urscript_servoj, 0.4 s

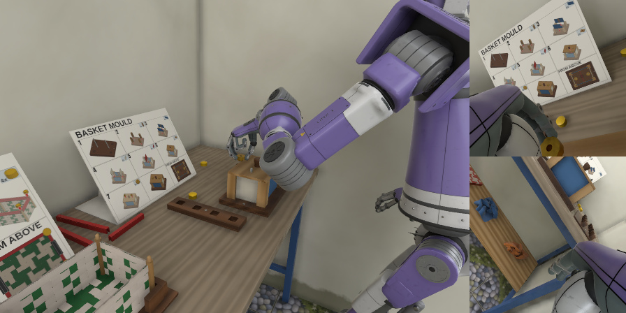R joints -54 19 -4 118 7 -1 -28, 96 -201 769, 31 -18 -93, 80 58 15, 96, tips 15 -12 123, 21 106 124, 4 106 125, -13 107 122. L joints 42 34 -38 115 5 -110 79, 463 232 969, 5 4 -100, -69 -72 -6, 21, tips 15 -29 124, 23 -65 125, 7 -65 125, -10 -43 56. Torso joints 515. Base. Camera -193 823 1303, 71 -61 -36, -64 -77 4
servoj([-0.9409, 0.3231, -0.0652, 2.0649, 0.1236, -0.0152, -0.4842]) # right
rq_move(0) # right
set_thumb([0.015, -0.012, 0.123]) # right
set_index([0.021, 0.106, 0.124]) # right
set_middle([0.004, 0.106, 0.125]) # right
set_ring([-0.013, 0.107, 0.122]) # right
servoj([0.7375, 0.5988, -0.6656, 2.0112, 0.0789, -1.9188, 1.3850]) # left
rq_move(198) # left
set_thumb([0.015, -0.029, 0.124]) # left
set_index([0.023, -0.065, 0.125]) # left
set_middle([0.007, -0.065, 0.125]) # left
set_ring([-0.010, -0.043, 0.056]) # left
set_torso([0.515])
set_base([0.000, 0.000, 0.0000])

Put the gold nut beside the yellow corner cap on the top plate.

servoj([-0.9405, 0.3223, -0.0655, 2.0653, 0.1232, -0.0163, -0.4846]) # right
servoj([0.9008, 0.6674, -0.9085, 2.0324, 0.2273, -1.9930, 1.6540]) # left
rq_move(238) # left
set_thumb([0.017, -0.045, 0.120]) # left
set_index([0.023, -0.056, 0.122]) # left
set_middle([0.006, -0.056, 0.122]) # left
